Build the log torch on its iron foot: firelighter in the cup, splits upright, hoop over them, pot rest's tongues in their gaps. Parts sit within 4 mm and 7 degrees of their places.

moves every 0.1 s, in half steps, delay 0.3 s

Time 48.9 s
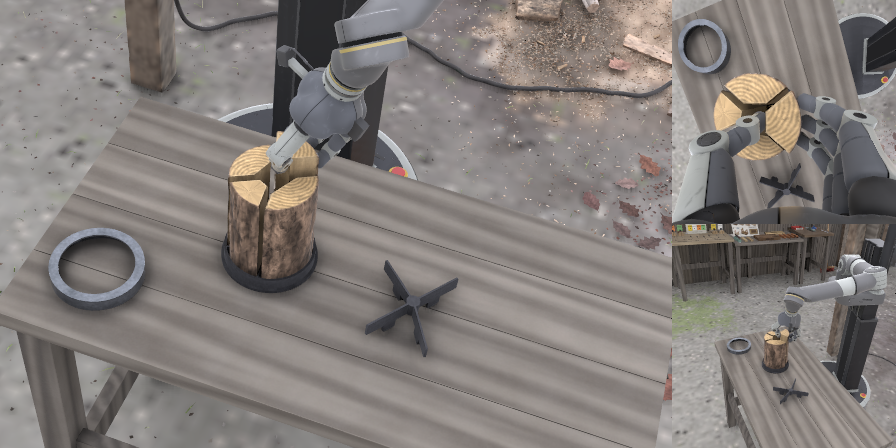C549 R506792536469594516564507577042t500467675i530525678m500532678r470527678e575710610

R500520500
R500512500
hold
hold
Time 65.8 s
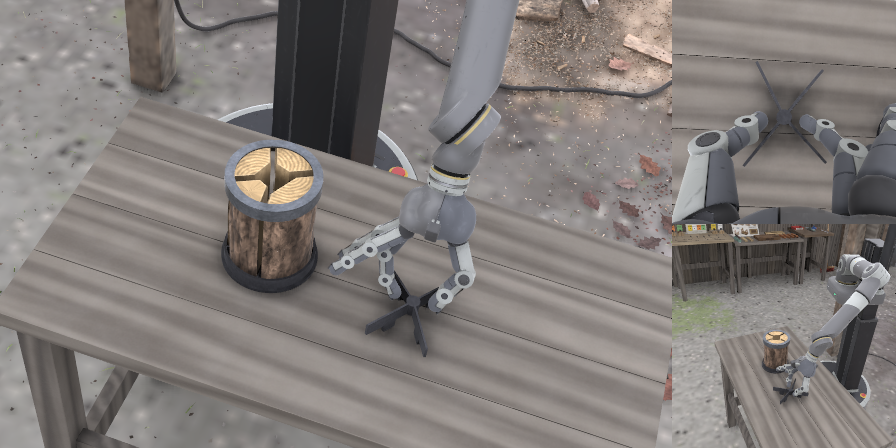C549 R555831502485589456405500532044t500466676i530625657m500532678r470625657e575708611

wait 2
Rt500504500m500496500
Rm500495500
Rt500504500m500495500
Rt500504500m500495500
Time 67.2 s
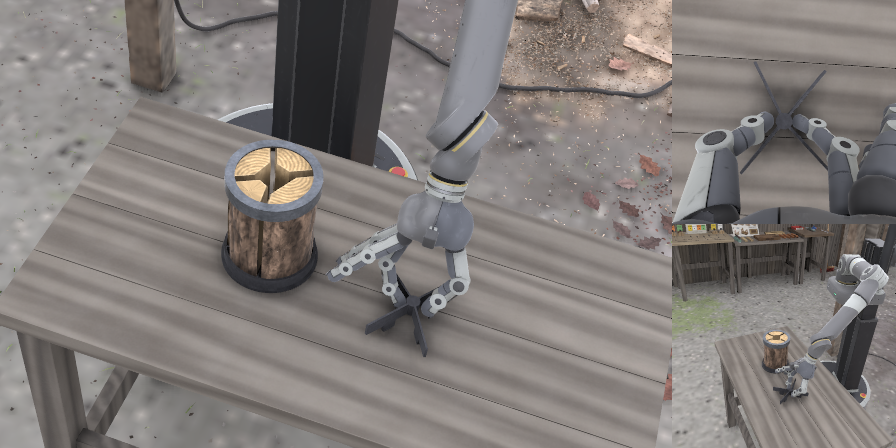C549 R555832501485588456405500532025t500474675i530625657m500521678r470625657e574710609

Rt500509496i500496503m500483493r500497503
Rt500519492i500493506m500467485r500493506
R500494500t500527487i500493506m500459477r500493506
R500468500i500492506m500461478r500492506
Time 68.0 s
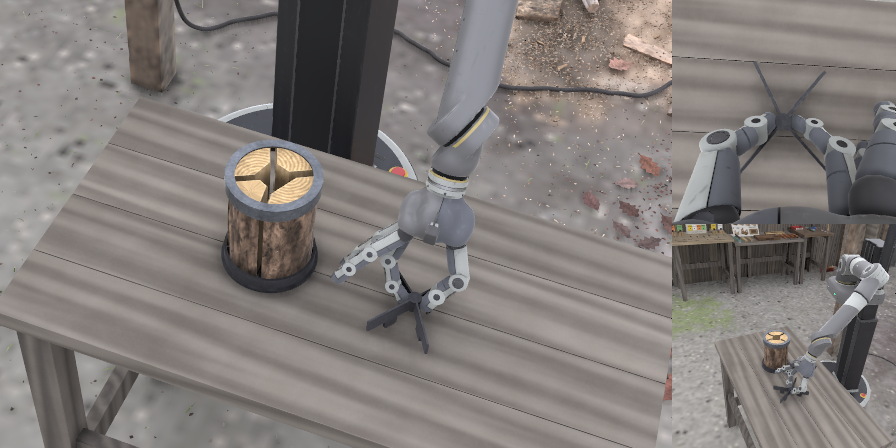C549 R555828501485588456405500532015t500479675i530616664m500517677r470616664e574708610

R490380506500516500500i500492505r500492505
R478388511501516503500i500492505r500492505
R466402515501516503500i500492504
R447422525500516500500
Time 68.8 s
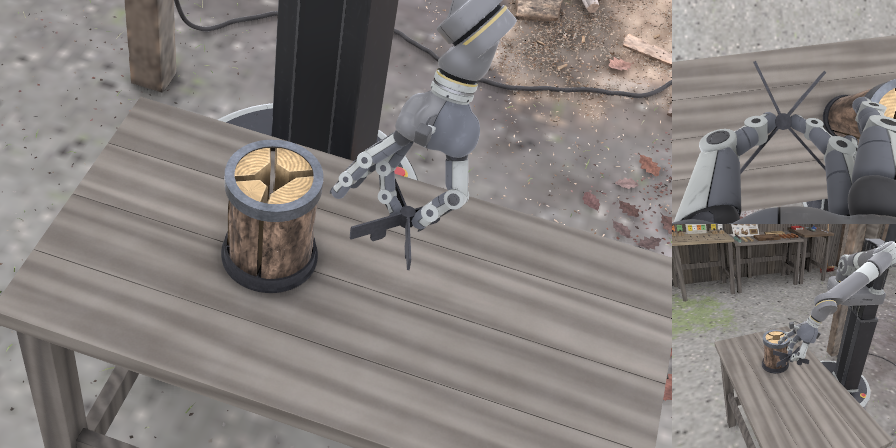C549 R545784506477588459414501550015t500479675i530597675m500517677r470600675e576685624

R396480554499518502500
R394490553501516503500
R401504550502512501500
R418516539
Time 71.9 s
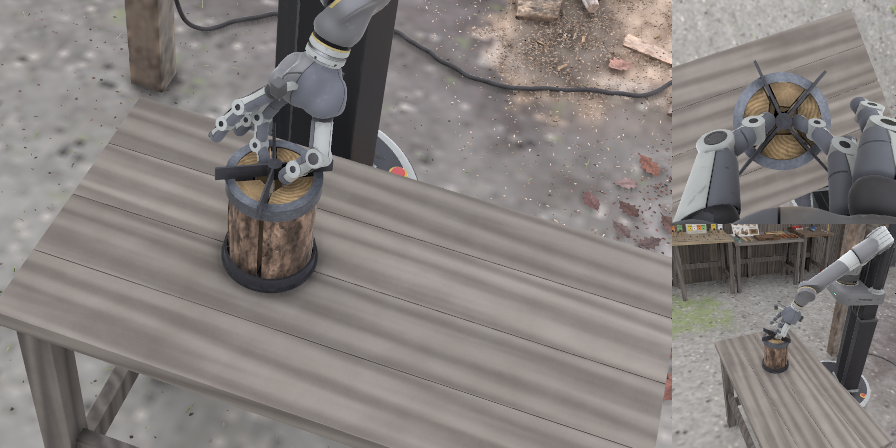C549 R499790529467588466426498567023t500475675i530595676m500521678r470600675e564671621

R502498501t500488500i500513490r500506495
R507478508t500493500i500509492r500508494
R513454514t500503500i500505496r500506495
R513436517t500509500r500505496
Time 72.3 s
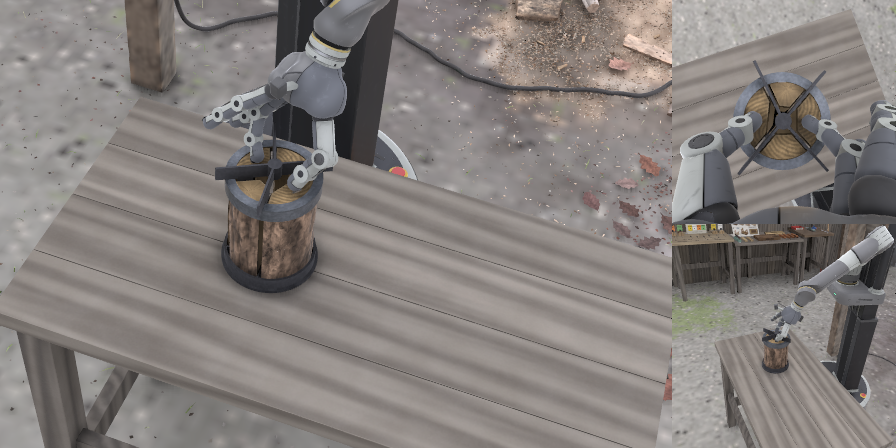C549 R499790529467588466426498567057t500456675i530618663m500535678r470612667e564671621

R509426512t500510500r500505496
R504420505e511480541
R502418501r500505496e507482536
R500424500r500505496
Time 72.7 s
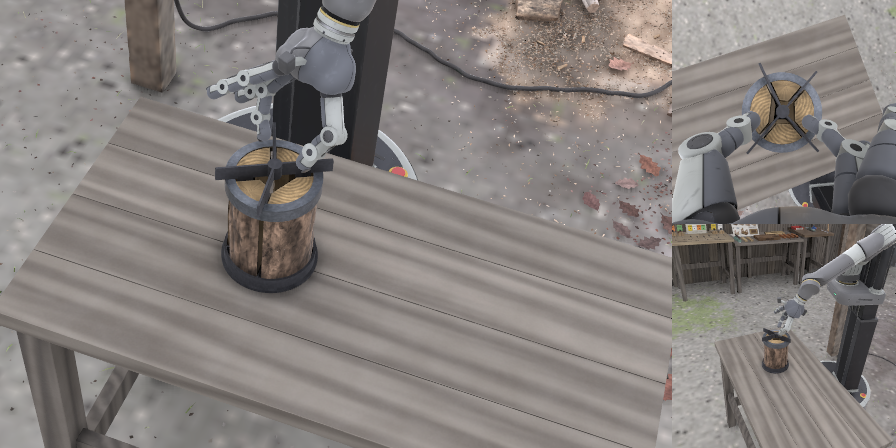C549 R502779532467588466426498567056t500457675i530625657m500536678r470617664e565667627

R498438499
R498466499
hold
hold
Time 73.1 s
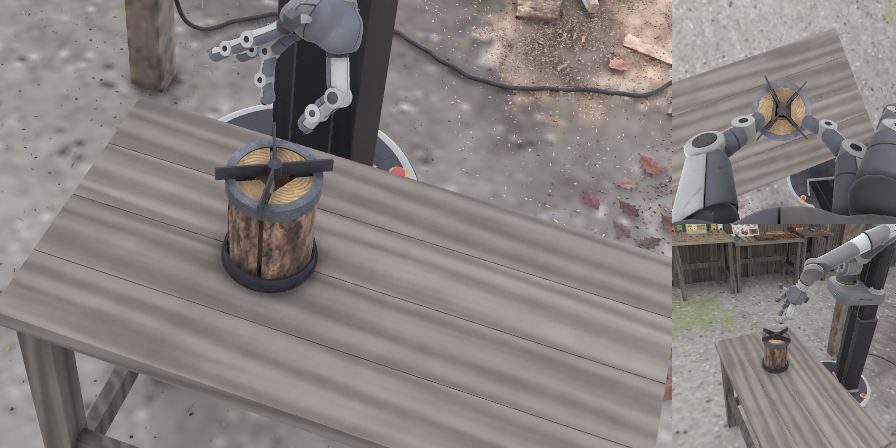C549 R502762532467588466426498567051t500462675i530625657m500536678r470623659e566662636

hold
hold
hold
hold
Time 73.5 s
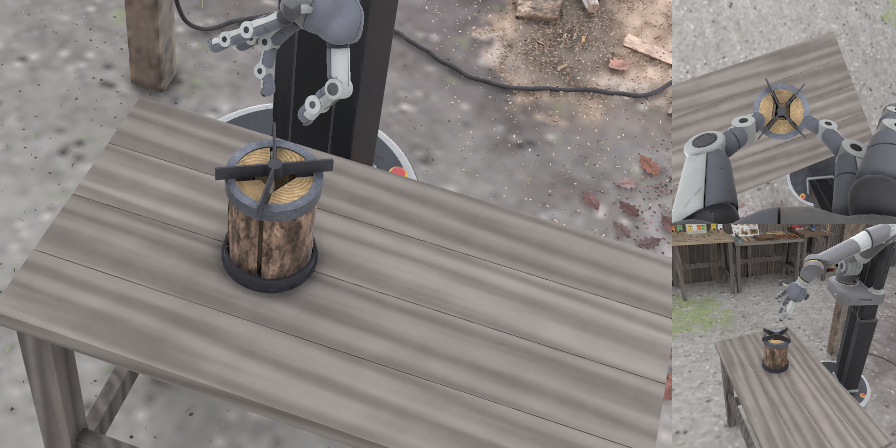C549 R502759532467588467426498567051t500462675i530625657m500536678r470625657e566661637

hold
hold
hold
hold
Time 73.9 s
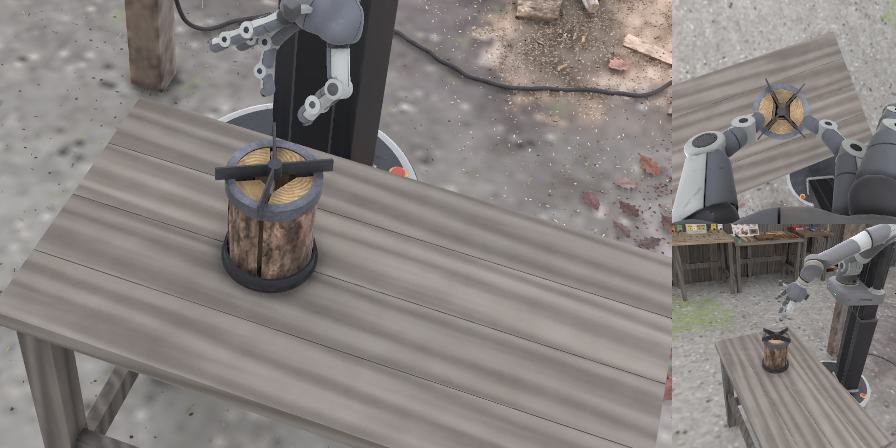C549 R502759532467588467426498567051t500462675i530625657m500536678r470625657e566661637

hold
hold
hold
hold
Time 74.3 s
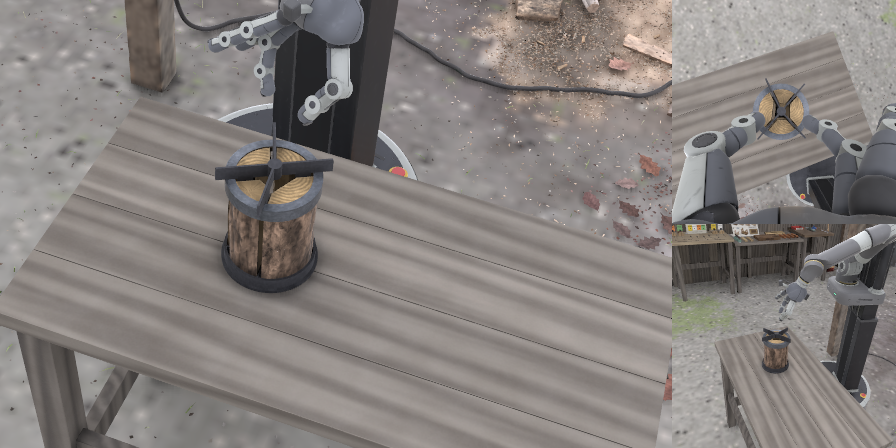C549 R502759532467588467426498567051t500462675i530625657m500536678r470625657e566661637

done
